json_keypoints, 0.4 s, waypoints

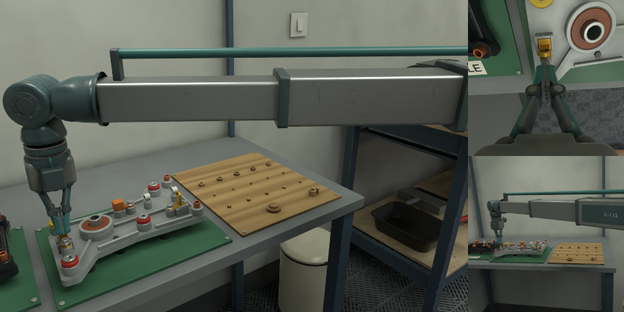R 870 -506 100, 1 -3 -100, -100 4 -2, 0. Base. Camera 916 139 464, -50 -78 -38, -84 55 -1
{"arm": {"points": [868.1, -502.6, 219.9, 879.7, -506.5, 100.1, 859.7, -505.8, 99.8]}, "base": [0.0, 0.0, 0.000]}

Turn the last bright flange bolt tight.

{"arm": {"points": [870.0, -507.1, 219.7, 879.2, -503.3, 99.7, 860.6, -510.8, 99.7]}, "base": [-0.1, 0.0, 0.000]}
